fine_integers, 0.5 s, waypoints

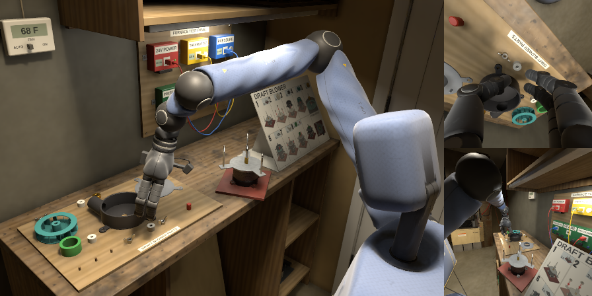R 654 58 78, 13 21 -97, -59 80 9, 26, tips 0 -25 177, 15 24 178, -15 23 178. Base. Camera -30 583 654, 58 -70 -42, -75 -65 4
65413,5826,7774,-8966,28019,2365,2577,0,-2490,17653,1517,2355,17823,-1517,2319,17799,0,0,0

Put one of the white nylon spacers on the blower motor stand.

65251,5921,3380,-8989,28005,2379,2656,0,-2523,17662,1517,2403,17800,-1517,2398,17840,-6,-3,0
